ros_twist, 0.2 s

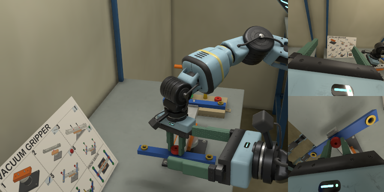R 575 25 153, 0 1 -100, 94 -35 0, 29. L 472 370 437, 99 -15 -8, -16 -98 -9, 110. Base. Camera 373 870 825, 29 -83 -48, -95 -31 -5

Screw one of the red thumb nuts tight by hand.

right_twist: {linear: {x: 0.000, y: 0.000, z: 0.000}, angular: {x: 0.01, y: -0.01, z: -0.01}}
right_gripper: {position: 0.040}
left_twist: {linear: {x: 0.000, y: 0.000, z: 0.000}, angular: {x: 0.00, y: 0.00, z: 0.00}}
left_gripper: {position: 0.110}
cmd_vel: {linear: {x: 0.000, y: 0.000}, angular: {z: 0.00}}
